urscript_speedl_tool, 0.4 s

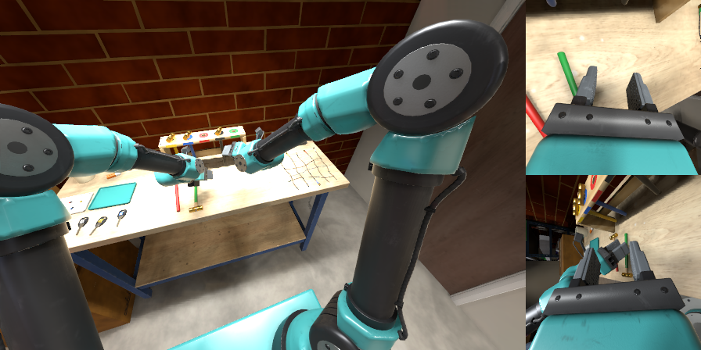R -119 406 545, -71 41 57, 64 72 28, 48. L -259 534 561, 26 69 67, 97 -22 -14, 48. Camera 626, 0 69 73, 100 0 0

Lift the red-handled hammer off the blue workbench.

speedl(in_tool([-0.083, -0.115, 0.019, 0.47, 0.00, 0.46]), a=5) # right
rq_move(124) # right
speedl(in_tool([-0.129, -0.120, -0.043, 0.12, -0.55, -0.37]), a=5) # left
rq_move(124) # left
